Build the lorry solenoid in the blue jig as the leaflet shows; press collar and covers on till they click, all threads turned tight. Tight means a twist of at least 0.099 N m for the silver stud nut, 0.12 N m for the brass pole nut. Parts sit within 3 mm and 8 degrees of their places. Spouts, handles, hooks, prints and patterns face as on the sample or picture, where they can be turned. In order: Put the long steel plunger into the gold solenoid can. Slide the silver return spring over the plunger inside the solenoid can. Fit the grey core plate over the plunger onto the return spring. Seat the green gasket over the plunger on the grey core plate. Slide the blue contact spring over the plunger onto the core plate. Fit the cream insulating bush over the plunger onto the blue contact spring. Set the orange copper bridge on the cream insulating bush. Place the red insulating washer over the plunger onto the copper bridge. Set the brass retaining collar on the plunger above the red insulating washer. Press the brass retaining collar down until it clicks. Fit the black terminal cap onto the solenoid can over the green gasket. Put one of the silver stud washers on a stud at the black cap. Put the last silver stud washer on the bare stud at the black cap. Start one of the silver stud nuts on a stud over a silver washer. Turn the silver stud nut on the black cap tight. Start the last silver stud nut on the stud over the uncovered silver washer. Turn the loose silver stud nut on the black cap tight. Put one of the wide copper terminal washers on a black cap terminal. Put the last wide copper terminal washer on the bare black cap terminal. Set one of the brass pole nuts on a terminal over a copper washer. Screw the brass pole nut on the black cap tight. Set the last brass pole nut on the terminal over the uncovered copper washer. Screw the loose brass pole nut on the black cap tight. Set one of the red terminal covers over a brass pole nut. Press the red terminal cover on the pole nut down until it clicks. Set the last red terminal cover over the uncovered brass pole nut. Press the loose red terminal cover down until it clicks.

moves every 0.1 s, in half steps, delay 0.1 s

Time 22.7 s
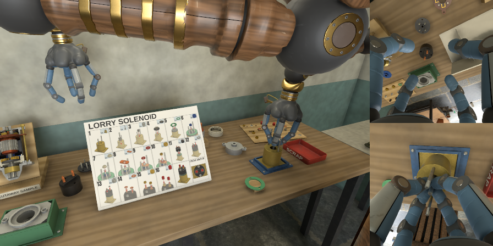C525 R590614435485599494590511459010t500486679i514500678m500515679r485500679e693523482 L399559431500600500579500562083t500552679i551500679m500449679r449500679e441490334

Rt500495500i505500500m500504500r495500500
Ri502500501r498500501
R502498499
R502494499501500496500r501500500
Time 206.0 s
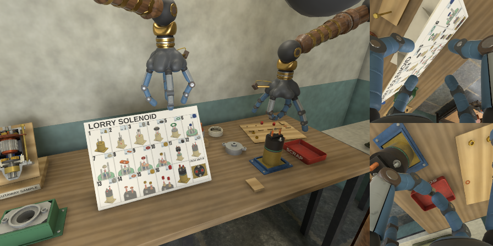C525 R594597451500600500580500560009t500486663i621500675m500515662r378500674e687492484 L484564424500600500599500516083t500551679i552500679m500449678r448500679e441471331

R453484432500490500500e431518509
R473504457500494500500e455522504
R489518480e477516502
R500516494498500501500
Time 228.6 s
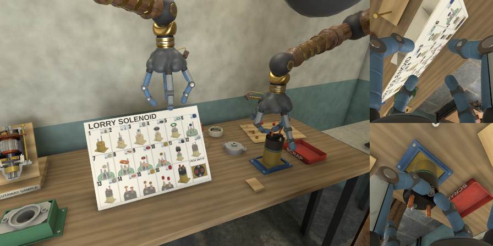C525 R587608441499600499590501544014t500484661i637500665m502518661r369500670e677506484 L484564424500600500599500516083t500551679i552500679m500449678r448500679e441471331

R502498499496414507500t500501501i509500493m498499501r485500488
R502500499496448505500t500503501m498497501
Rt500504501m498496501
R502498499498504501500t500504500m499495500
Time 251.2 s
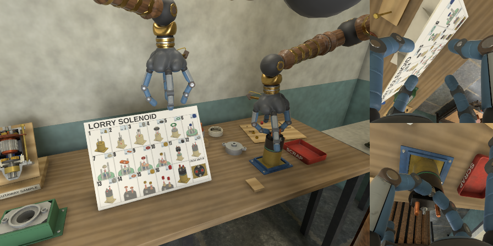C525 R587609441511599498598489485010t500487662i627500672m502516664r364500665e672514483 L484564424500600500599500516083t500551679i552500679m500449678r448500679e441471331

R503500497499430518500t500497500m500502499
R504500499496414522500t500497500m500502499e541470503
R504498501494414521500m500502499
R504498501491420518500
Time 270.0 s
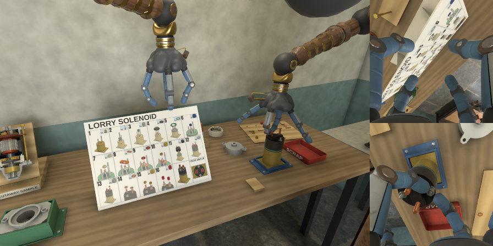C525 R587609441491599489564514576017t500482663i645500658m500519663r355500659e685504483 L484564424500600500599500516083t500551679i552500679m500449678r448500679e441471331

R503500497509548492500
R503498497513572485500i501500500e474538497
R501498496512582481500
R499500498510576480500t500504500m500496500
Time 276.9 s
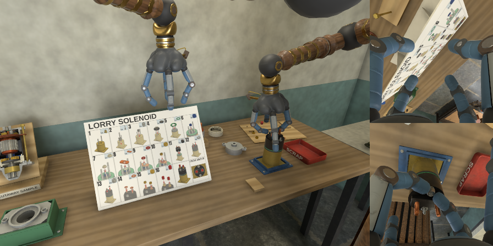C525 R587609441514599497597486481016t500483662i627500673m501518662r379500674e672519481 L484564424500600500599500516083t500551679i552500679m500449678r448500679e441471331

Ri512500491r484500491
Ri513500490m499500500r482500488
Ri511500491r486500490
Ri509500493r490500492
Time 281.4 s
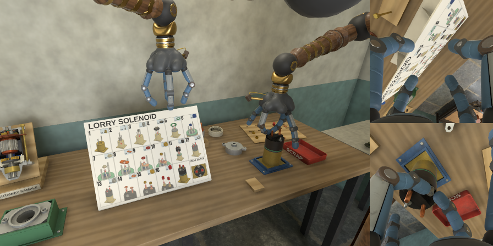C525 R587609441495600497586506551014t500484662i619500676m502517664r385500677e682510483 L484564424500600500599500516083t500551679i552500679m500449678r448500679e441471331

Rt500499500i510500494m499502499r489500494
Ri516500490r483500491
Ri519500487m498500499r483500490
Ri516500489r484500490
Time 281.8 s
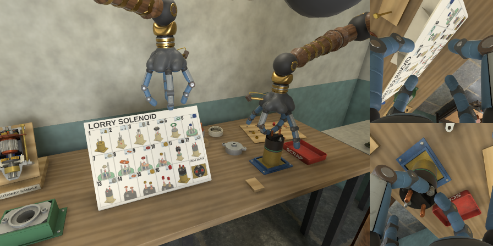C525 R587609441495600497586506551018t500482662i630500669m501519663r373500671e682510482 L484563424500600500599500516083t500551679i552500679m500449678r448500679e441471331

Rt500500501i512500491m499499500r487500490
Rr489500492
Ri503500497r492500494
R502500499497484503500
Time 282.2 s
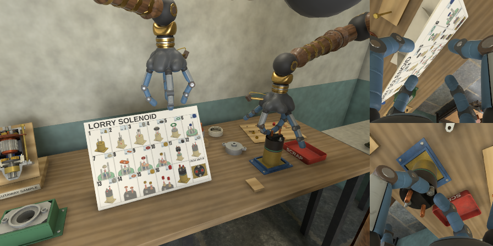C525 R587609441495600497586506551017t500482663i644500659m500519663r357500660e682510482 L484563424500600500599500516083t500551679i552500679m500449678r448500679e441471331

R504500499493452510500i503500497
R504498501490446512500t500505500i503500497m500495500
R504496501494470507500
R502498499t500505500m500494500r499500499
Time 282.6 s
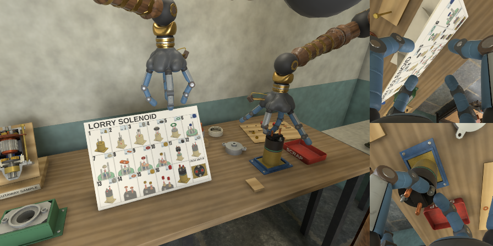C525 R587609441491599490568513573013t500484663i643500661m500517663r355500658e686506483 L484563424500600500599500516083t500551679i552500679m500449678r448500679e441471331

Rt500500499m500494499
R502500499500500500500t500503497m500496497
Rt500510493i501500499m500487489r502500501
Rt500516488i497500502m500479481r505500504
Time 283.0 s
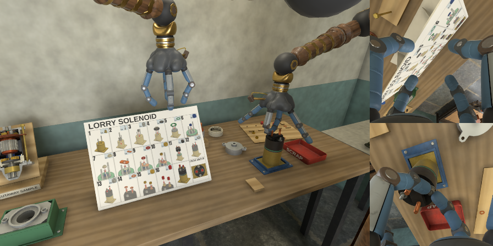C525 R587609441491599490566514573007t500486663i642500661m500513663r356500660e686506483 L484564424500600500599500516083t500551679i552500679m500449678r448500679e441471331

Rt500518486i494500505m500475477r508500507
Ri493500505r507500505
Ri495500504m500474476r506500504
R502500499502504501500i496500503r505500503
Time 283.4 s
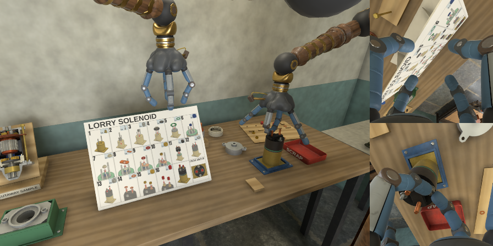C525 R587608441491599490567514573006t500487662i633500668m500513663r367500668e686506483 L484563424500600500599500516083t500551679i552500679m500449678r448500679e441471331

R502500499502510499500i494500504r508500505
R502500499502514499500t500516487i497500502r508500505
R502500499503518497500r508500504
R502500501503518497500i499500501r505500503e495518496
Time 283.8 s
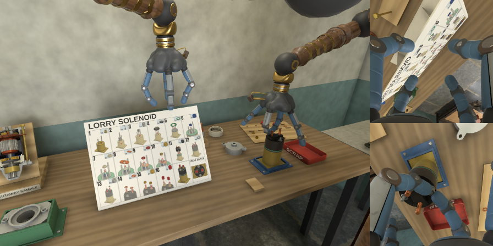C525 R587608441492599493574511567007t500487662i629500671m501514663r376500673e685507483 L484563424500600500599500516083t500551679i552500679m500449678r448500679e441471331

R502500501503518497500i498500501r504500502
R502500501503518497500m498473475r505500502
R502502501503518497500i499500500r503500501
R502502501503518497500i498500501m497473474r503500501
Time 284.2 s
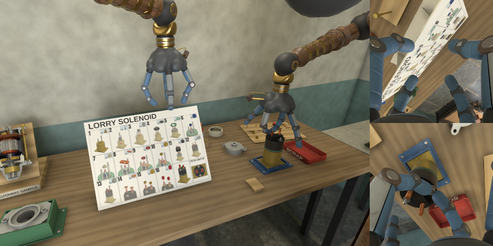C525 R587608441494600496582508557007t500487662i626500672m502514664r382500676e684509482 L484563423500600500599500516083t500551679i552500679m500449678r448500679e441471331

R502502501503518497500i496500502r503500501
R502502501501516496500
Ri496500502
Ri496500502m496472473
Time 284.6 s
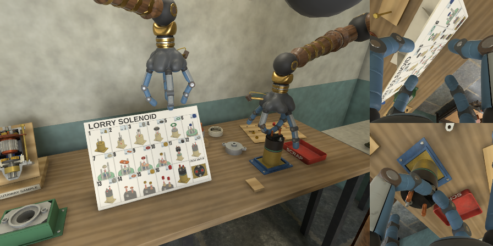C525 R587608441496600497587505549007t500487662i623500674m503514664r384500677e682511482 L484563424500600500599500516083t500551679i552500679m500449678r448500679e441471331

hold
hold
Rt500516488i497500501
hold
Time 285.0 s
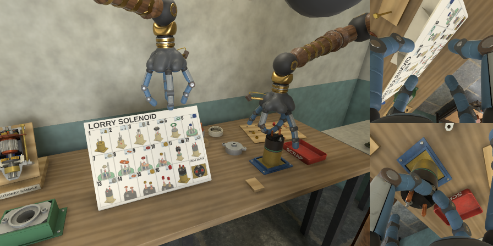C525 R587608441496600497587505549007t500487662i619500676m503514664r384500677e682511482 L484563424500600500599500516083t500551679i552500679m500449678r448500679e441471331

hold
Ri497500501m495472472
hold
hold
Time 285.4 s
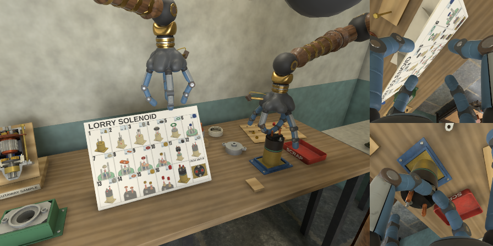C525 R587608441496600497587505549007t500487662i616500677m502514664r384500677e682511482 L484563424500600500599500516083t500551679i552500679m500449678r448500679e441471331

hold
hold
hold
hold
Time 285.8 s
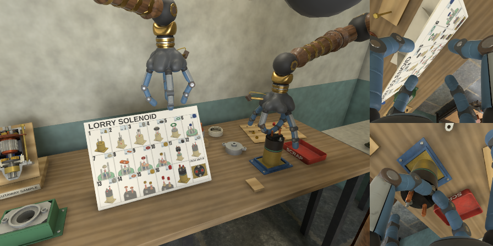C525 R587608441496600497587505549007t500487662i615500677m502514664r384500677e682511482 L484563424500600500599500516083t500551679i552500679m500449678r448500679e441471331

Rt501515489
hold
hold
hold
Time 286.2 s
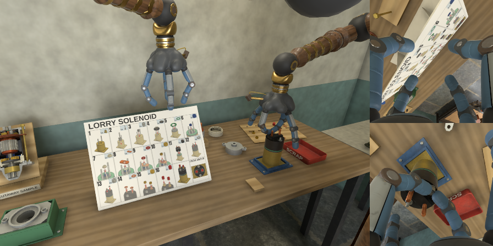C525 R587608441496600497587505549007t500487663i615500677m502514664r384500677e682511482 L484563424500600500599500516083t500551679i552500679m500449678r448500679e441471331

hold
Rt501515489m495472471
hold
hold
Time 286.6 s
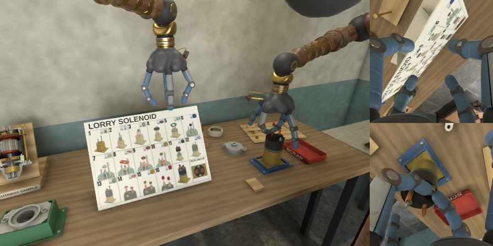C525 R587608441496600497587505549007t500487663i615500677m501514664r384500677e682511482 L484563424500600500599500516083t500551679i552500679m500449678r448500679e441471331

hold
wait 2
R502500499500500500500
hold
R502500499
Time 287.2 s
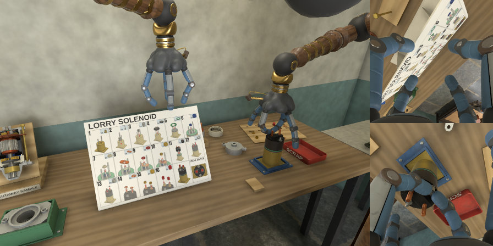C525 R587608441495600497587505549007t500487663i615500677m501513663r384500677e682510482 L484563424500600500599500516083t500551679i552500679m500449678r448500679e441471331

hold
hold
R502498499500500500500
hold
hold
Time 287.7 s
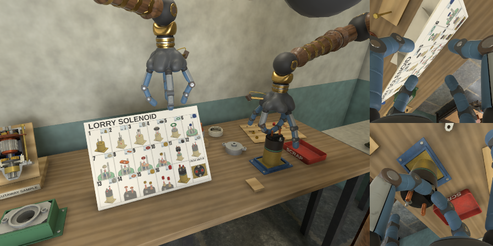C525 R587608441496600497587505550006t500487664i615500677m500513663r384500677e682510482 L484563424500600500599500516083t500551679i552500679m500449678r448500679e441471331

hold
Rt501509493m498482485
Rt500502499m500497498
Rt500499500m500501500
Rt500498500m500502500
Rt500497500m500503500
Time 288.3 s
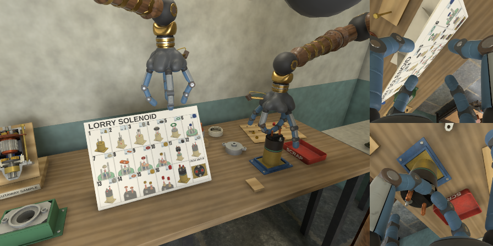C525 R587608441496600497587505549007t500487664i615500677m500513663r384500677e682510482 L484563424500600500599500516083t500551679i552500679m500449678r448500679e441471331

Rt500497500m500503500
R502500499t500496499i510500495m500505500r490500495
Ri519500489m500503500r480500489
Ri523500486r480500488
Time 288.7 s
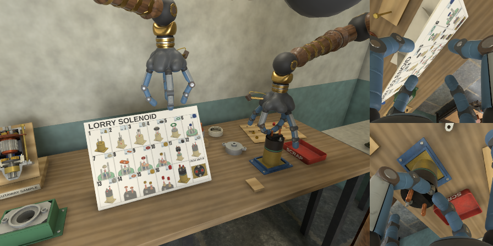C525 R587608441496600497587505549015t500482663i620500675m500517662r380500675e682510482 L484563424500600500599500516083t500551679i552500679m500449678r448500679e441471331

Ri519500487r482500488
Ri513500490r487500491
Ri508500494r491500493
Ri505500496
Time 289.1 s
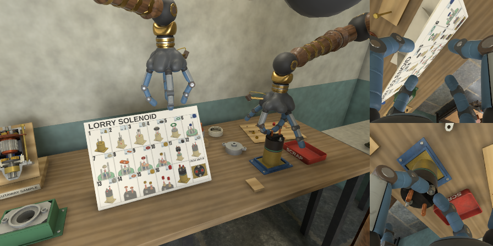C525 R587608441496600497587505549017t500481663i642500660m500518663r357500660e682510482 L484563424500600500599500516083t500551679i552500679m500449678r448500679e441471331

hold
Rr496500497
R502498499501500498500t500499500m500502500
R502498499504502495500r497500497
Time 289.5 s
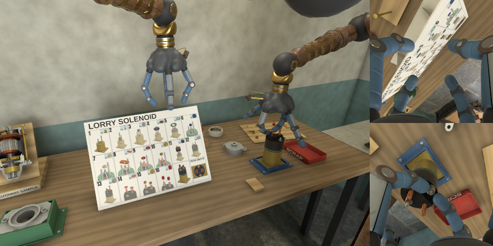C525 R587608441496600497587505549018t500481663i645500658m500518663r356500659e682510482 L484563424500600500599500516083t500551679i552500679m500449678r448500679e441471331

R502490501507502492500t500499500
R502476501
R502458499
R508438502
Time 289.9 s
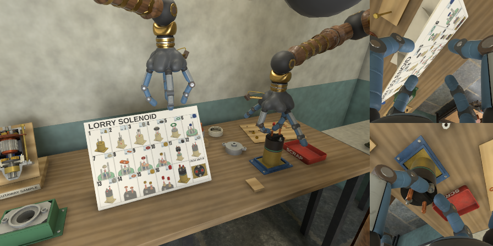C525 R587605441500600500588500548020t500480663i646500658m500520663r354500657e678506484 L484564424500600500599500516083t500551679i552500679m500449678r448500679e441471331

R524436511500508500500t500498500m500502500
R553460532500526500500
R580492548498544499500t500498500
R592518556498554499500e613516468
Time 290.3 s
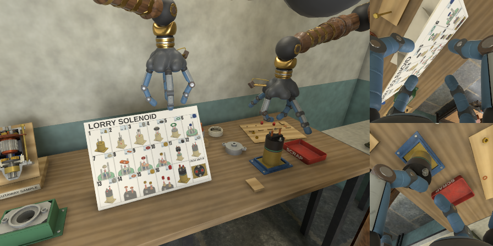C525 R594594446500600500593500536023t500478663i646500658m500522663r354500657e693500482 L484564423500600500599500516083t500551679i552500679m500449678r448500679e441471331

R590534555500556500500
R583542557500556500500
R573544563500556500500
R562546572501556498500
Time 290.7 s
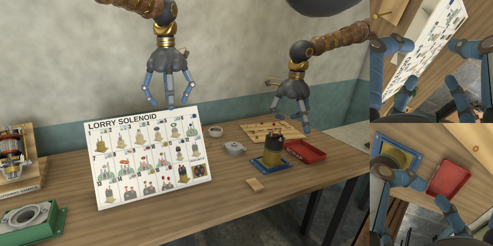C525 R613602459499600499600501494025t500478663i646500658m500522663r354500657e715506473 L484563424500600500599500516083t500551679i552500679m500449678r448500679e441471331

R551546582502554499500
R539546588502554499500
R527544593502556501500
R511542597502556501500e495544490
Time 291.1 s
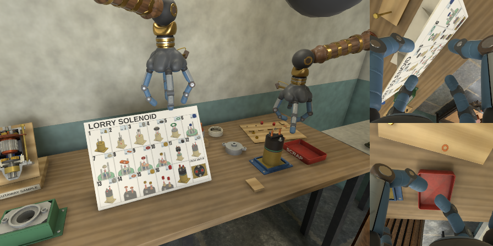C525 R623612478500600499589500454025t500478663i646500658m500522663r354500657e722513467 L484563424500600500599500516083t500551679i552500679m500449678r448500679e441472331

R503542599502556499500e478546498
R497544595502554499500
R495542588502550501500
R496540572502544501500
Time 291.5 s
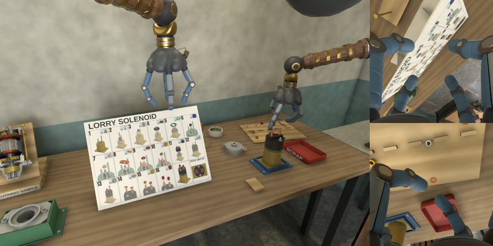C525 R624622499500600499562499421025t500478663i646500658m500522663r354500657e717522467 L484563424500600500599500516083t500551679i552500679m500449678r448500679e441471331

R497536553504534501500
R497532530504518501500
R497524516
hold
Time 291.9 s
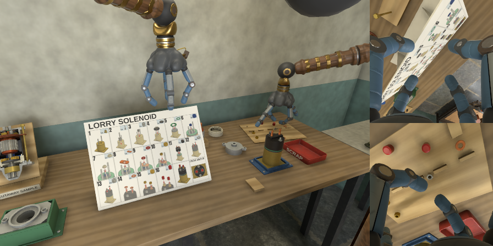C525 R623630510500600499544499410025t500478663i646500658m500522663r354500657e713527467 L484563424500600500599500516083t500551679i552500679m500449678r448500679e441471331

hold
R502498499
hold
R501504498500500500500
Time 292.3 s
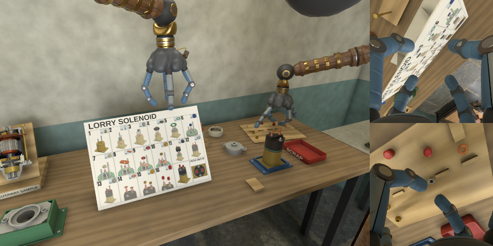C525 R623631510500600500544500410025t500478663i646500658m500522663r354500657e713527467 L484563424500600500599500516083t500551679i552500679m500449678r448500679e441471331

R501514498
R502526499
R502534499
R502532499
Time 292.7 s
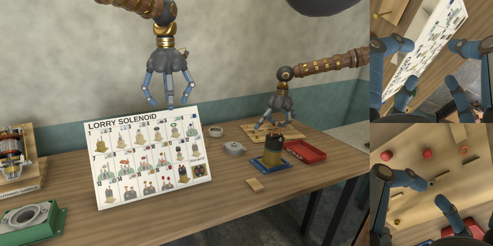C525 R623635510500600500544500410025t500478663i646500658m500522663r354500657e711529467 L484563424500600500599500516083t500551679i552500679m500449678r448500679e441471331

R502524499
R502514499
R501508498
R501504498
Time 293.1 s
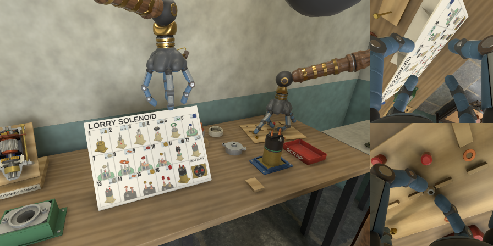C525 R623640510500600500544500410025t500478663i646500658m500522663r354500657e710531466 L484563424500600500599500516083t500551679i552500679m500449678r448500679e441471331

hold
hold
Rt500505500m500496500
Rm500495500
Rt500505500
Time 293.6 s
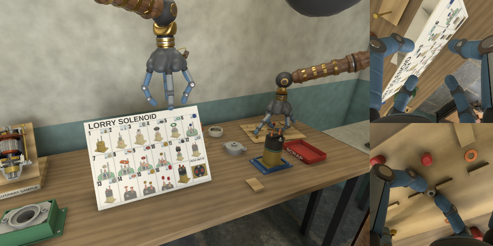C525 R623641510500600500544500410021t500480663i646500658m500521663r354500657e710531466 L484563424500600500599500516083t500551679i552500679m500449678r448500679e441471331

Rt500505500m500495500
Rt500505500m500495500
Rt500505500m500495500
Rt500501499m500498499
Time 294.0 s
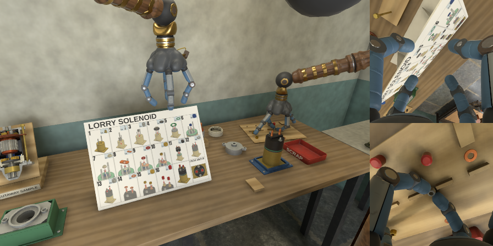C525 R623641510500600500544500410010t500486663i646500658m500516664r354500657e710531466 L484563424500600500599500516083t500551679i552500679m500449678r448500679e441471331

R502500499t500502497i496500504m500496496r504500504
R502498499i492500506m500495495r507500506
R502492499t500504497m500494496r508500506
R502484499t500504498i492500506r508500506
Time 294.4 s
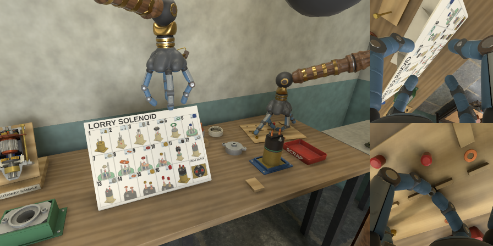C525 R623640510500600500544500410009t500486662i640500662m500515662r358500662e710531466 L484563424500600500599500516083t500551679i552500679m500449678r448500679e441471331

R502476499i492500506m500495498r508500506
R501470498i492500505r508500505
R501466498i492500505r508500505
R501470498i492500505m499495496r508500505
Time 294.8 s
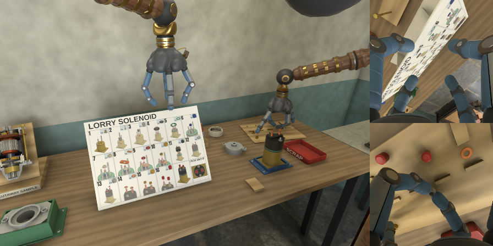C525 R623635510500600500544500410009t500486663i631500669m500515663r369500669e712528467 L484563424500600500599500516083t500551679i552500679m500449678r448500679e441471331

Ri493500504m499494496r508500505
R502494501i493500504r507500504
hold
hold
